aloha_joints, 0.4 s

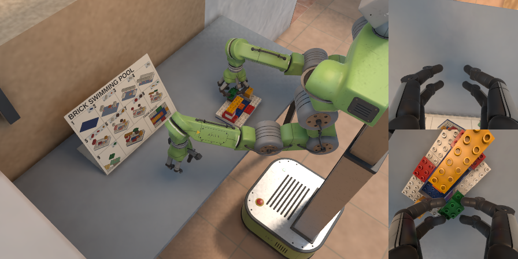R joints -31 -10 90 23 49 -132 31, 460 33 75, -3 0 -100, 66 75 -2, 24, tips 18 -20 130, 18 21 130, -18 19 130, -18 -22 130. L joints 37 -22 90 40 52 -138 -70, 407 447 69, 0 0 -100, -8 100 0, 39, tips 19 27 147, 18 -28 146, -18 -27 146, -18 27 146. Torso joints 622. Base. Camera -45 920 1249, 36 -44 -82, -77 -64 0
[0.653, -0.378, 1.562, 0.700, 0.915, -2.405, -1.228, 0.31, 0.019, 0.027, 0.147, 0.018, -0.028, 0.146, -0.018, -0.027, 0.146, -0.018, 0.027, 0.146, -0.539, -0.169, 1.577, 0.400, 0.859, -2.311, 0.542, 0.19, 0.018, -0.020, 0.130, 0.018, 0.021, 0.130, -0.018, 0.019, 0.130, -0.018, -0.022, 0.130, 0.622, 0.000, 0.000, 0.000]

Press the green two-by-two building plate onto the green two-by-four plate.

[0.653, -0.378, 1.562, 0.700, 0.915, -2.405, -1.228, 0.31, 0.019, 0.027, 0.147, 0.018, -0.028, 0.147, -0.018, -0.027, 0.146, -0.018, 0.027, 0.146, -0.518, -0.148, 1.588, 0.381, 0.875, -2.335, 0.537, 0.11, 0.018, -0.015, 0.131, 0.018, 0.016, 0.131, -0.018, 0.015, 0.131, -0.018, -0.016, 0.130, 0.622, 0.000, 0.000, 0.000]
